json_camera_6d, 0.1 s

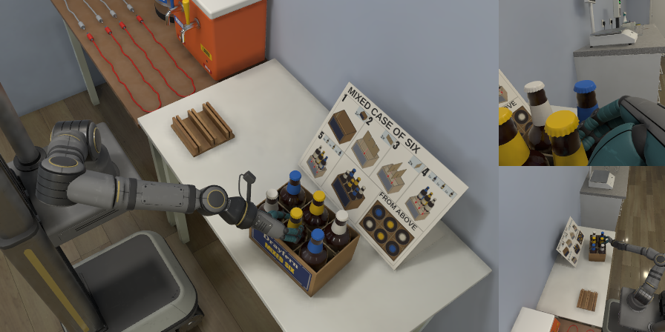R 105 136 1183, 65 0 76, 58 65 -49, 31, tips 12 16 105, 18 59 105, 4 60 105. Base. Camera 1204, 0 -61 -80
{"arm": {"position": [0.105, 0.136, 1.183], "rotation": [0.496, -0.760, -0.420, 0.578, 0.650, -0.493], "gripper": 0.031, "thumb": [0.012, 0.016, 0.105], "index": [0.018, 0.059, 0.105], "middle": [0.004, 0.060, 0.105]}, "base": [0.000, 0.000, 0.000]}

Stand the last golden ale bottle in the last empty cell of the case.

{"arm": {"position": [0.105, 0.137, 1.184], "rotation": [0.497, -0.759, -0.420, 0.577, 0.651, -0.493], "gripper": 0.041, "thumb": [0.012, 0.010, 0.105], "index": [0.018, 0.065, 0.105], "middle": [0.004, 0.066, 0.105]}, "base": [0.000, 0.000, 0.000]}
